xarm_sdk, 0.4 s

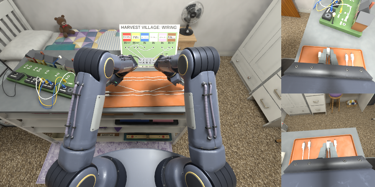R 562 -268 86, 2 -70 -72, -100 -3 0, 11. L 552 212 88, -1 69 -72, 100 2 0, 11. Base. Head 0 54. Camera 37 0 697, 58 0 -81, 0 -100 0
right.set_servo_cartesian([562.1, -268.1, 86.2, -179.7, -44.2, -88.6])
right.set_gripper_position(85)
left.set_servo_cartesian([552.3, 211.9, 88.1, 179.8, -43.8, 91.0])
left.set_gripper_position(85)
base.move(0.0, 0.0, 0.0)
head.move(0.0, 54.5)

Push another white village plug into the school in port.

right.set_servo_cartesian([486.4, -244.4, 133.4, -179.9, -26.0, -89.7])
right.set_gripper_position(0)
left.set_servo_cartesian([483.3, 215.3, 135.2, 180.4, -26.2, 90.3])
left.set_gripper_position(0)
base.move(-0.1, -0.3, 0.0)
